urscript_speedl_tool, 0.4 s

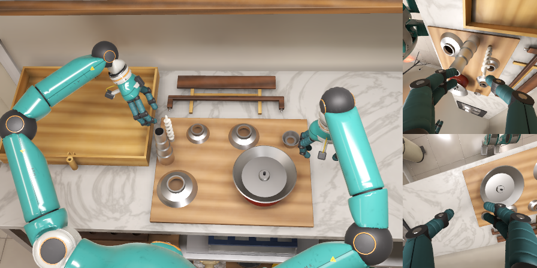R 239 1128 586, 0 100 0, -96 0 28, 54, tips 0 -38 146, 12 33 147, -12 33 147. L -229 1208 779, 43 86 -29, 7 29 96, 52, tips 0 38 146, 12 -31 147, -12 -31 147. Base. Camera 2282, -6 86 50, 100 7 0

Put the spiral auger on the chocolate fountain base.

speedl(in_tool([0.000, -0.095, 0.001, 0.00, 0.00, 0.00]), a=5) # right
rq_move(186) # right
set_thumb([0.000, 0.028, -0.007]) # right
set_index([0.000, -0.024, -0.005]) # right
set_middle([0.000, -0.024, -0.005]) # right
speedl(in_tool([0.016, 0.025, 0.016, 0.37, -0.29, -1.53]), a=5) # left
rq_move(168) # left
set_thumb([0.000, 0.000, 0.000]) # left
set_index([0.000, 0.003, 0.000]) # left
set_middle([0.000, 0.003, 0.000]) # left
set_base([0.000, 0.000, 0.000])
